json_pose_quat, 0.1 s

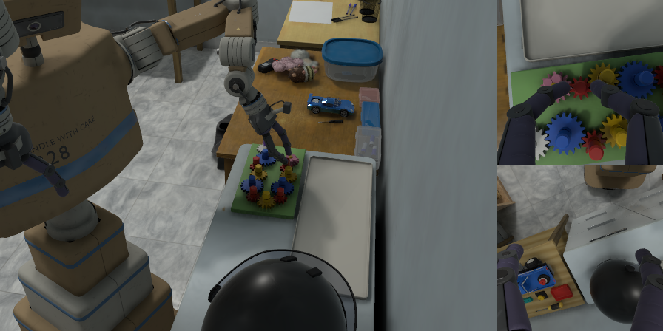R 344 -277 357, 0 0 -100, 0 100 0, 126, tips 0 -74 146, 0 74 147. L 378 416 64, 50 16 -85, 31 -95 0, 23, tips 0 20 146, 0 -19 146. Base. Camera 921 -544 856, -45 66 -60, 83 56 0
{"right": {"position": [0.344, -0.277, 0.357], "rotation": [0.001, 0.000, -1.000, 0.000], "gripper": 0.126, "thumb": [0.000, -0.074, 0.146], "index": [0.000, 0.074, 0.147]}, "left": {"position": [0.378, 0.416, 0.064], "rotation": [0.043, -0.951, -0.150, -0.268], "gripper": 0.023, "thumb": [0.000, 0.020, 0.146], "index": [0.000, -0.019, 0.146]}, "base": [0.000, 0.000, 0.000]}

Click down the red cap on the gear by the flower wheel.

{"right": {"rotation": [0.000, 0.000, -1.000, 0.000]}, "left": {"position": [0.379, 0.414, 0.068], "rotation": [0.079, -0.921, -0.282, -0.259], "thumb": [0.000, 0.019, 0.146]}}
